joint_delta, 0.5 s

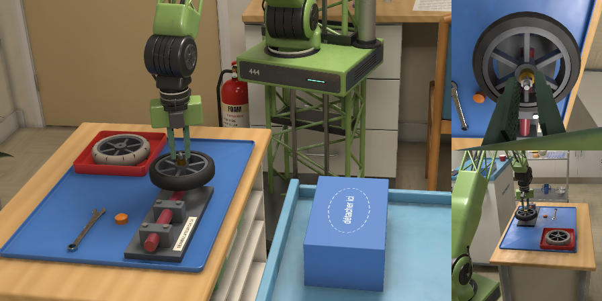R joints -8 40 107 0 33 153, 825 105 851, 0 0 -100, -57 82 0, 20. Torso joints 576. Base. Camera 2039 1010 1600, -75 -49 -44, -52 85 -6

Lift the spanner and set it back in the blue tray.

R500500500500499027500
